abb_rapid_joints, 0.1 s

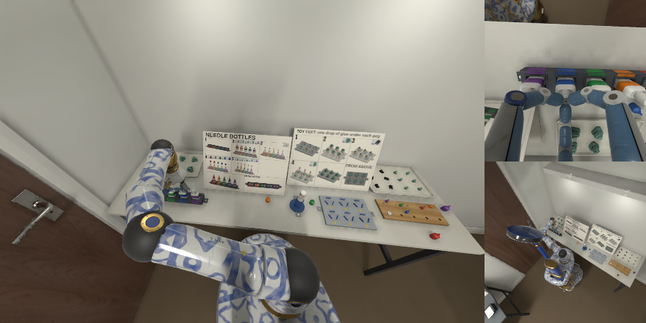R joints -75 69 -75 81 67 80 -45, 492 329 866, 0 1 -100, 72 70 0, 9, tips 0 -12 132, 11 7 132, -10 6 132. Torso joints 483. Base. Camera 16 134 1508, 67 -14 -73, -20 -98 0
MoveAbsJ [-75.5,68.7,-75.5,80.9,66.7,80.4,-44.8], vmax, fine, tool0;
g_MoveTo 8.8;
Set_thumb [0.0,-11.8,131.6];
Set_index [11.5,6.8,131.8];
Set_middle [-10.2,6.3,131.9];
Set_torso [483.4];
Set_base [0.0,0.0,0.0];

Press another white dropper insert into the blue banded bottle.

MoveAbsJ [-75.2,69.7,-75.0,80.8,67.4,80.0,-44.9], vmax, fine, tool0;
Set_thumb [0.0,7.0,116.7];
Set_index [-13.6,-7.4,108.0];
Set_middle [13.8,-7.9,107.1];
Set_torso [482.5];
